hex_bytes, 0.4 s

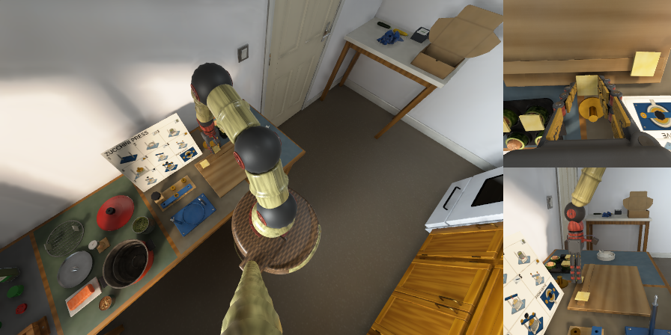R -235 942 599, 0 100 0, -75 0 -66, 46. Base. Camera 986, 0 90 43, 100 0 0

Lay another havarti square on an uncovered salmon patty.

5FB67361D8027F67E4ABC800800800
